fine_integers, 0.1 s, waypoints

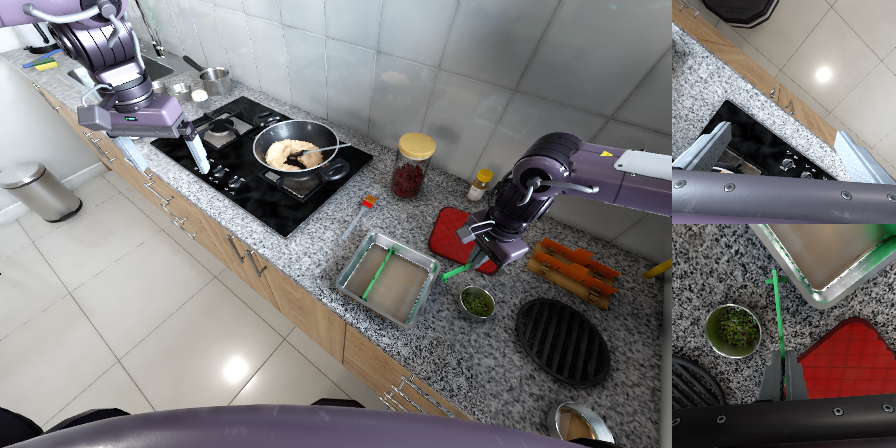R 462 -294 92, 0 -1 -100, 90 44 0, 2. L 515 329 302, 0 0 -100, 0 100 0, 110. Base. Camera 131 3 632, 62 3 -79, 5 -100 0
46213,-29394,9154,16557,26668,-96,209,51506,32862,30187,-6,-31399,4,11000,0,0,0

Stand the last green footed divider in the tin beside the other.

44800,-20512,8878,11872,29084,-64,0,51526,32794,30184,-5,-31407,15,11000,1,-6,-3
